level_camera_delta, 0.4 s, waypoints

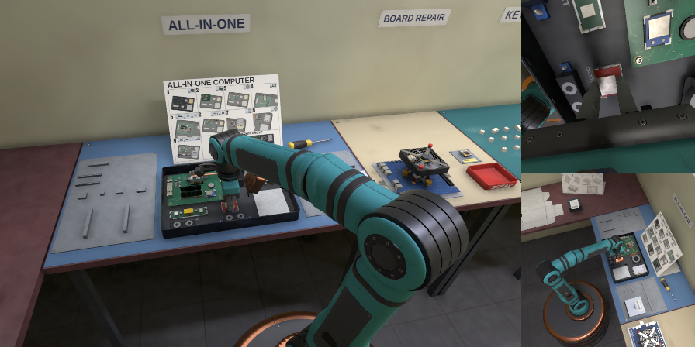R -73 761 735, 0 100 0, -21 0 98, 25. Camera 786, 2 65 76, 100 -3 0

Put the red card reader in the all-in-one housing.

R500509500500500499475
